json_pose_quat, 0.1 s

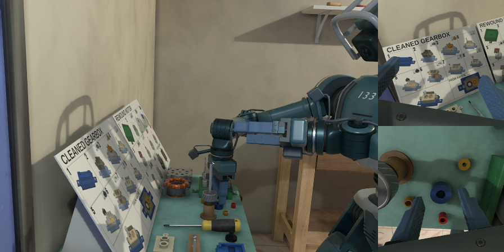R 469 -67 37, 0 0 -100, 17 -98 0, 48. L 476 220 297, 89 -45 -7, -44 -81 -38, 110. Base. Camera 670 921 453, -10 -98 -20, -99 9 4
{"right": {"position": [0.469, -0.067, 0.037], "rotation": [0.002, 0.996, 0.088, 0.000], "gripper": 0.048}, "left": {"position": [0.476, 0.220, 0.297], "rotation": [0.026, 0.664, -0.307, 0.682], "gripper": 0.110}, "base": [0.000, 0.000, 0.000]}

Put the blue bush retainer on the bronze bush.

{"right": {"position": [0.469, -0.067, 0.020], "rotation": [0.002, 0.996, 0.091, 0.001]}}
